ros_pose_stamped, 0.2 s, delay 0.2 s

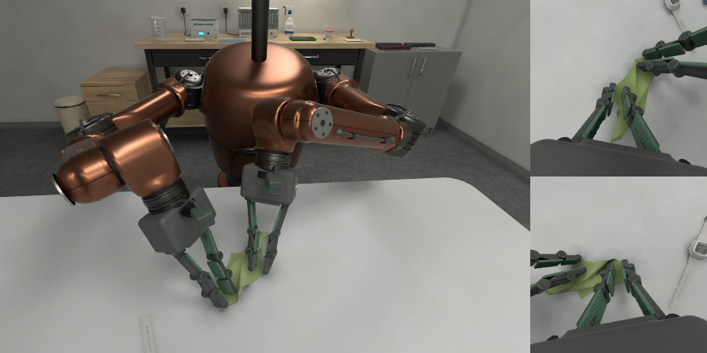R 836 -117 774, 22 36 -91, 86 -52 0, 15. L 776 -46 775, 39 -15 -91, -35 -94 0, 15. Camera 1139 -77 1201, -84 9 -54, 9 100 1
right_pose: {position: {x: 0.8358, y: -0.1175, z: 0.7745}, orientation: {x: -0.850, y: -0.480, z: -0.189, w: 0.106}}
right_gripper: {position: 0.0153}
left_pose: {position: {x: 0.7760, y: -0.0462, z: 0.7746}, orientation: {x: 0.962, y: -0.171, z: 0.210, w: 0.039}}
left_gripper: {position: 0.0152}

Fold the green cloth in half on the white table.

right_pose: {position: {x: 0.8356, y: -0.1169, z: 0.7709}, orientation: {x: -0.850, y: -0.480, z: -0.190, w: 0.106}}
right_gripper: {position: 0.0072}
left_pose: {position: {x: 0.7753, y: -0.0460, z: 0.7701}, orientation: {x: 0.962, y: -0.172, z: 0.208, w: 0.038}}
left_gripper: {position: 0.0072}
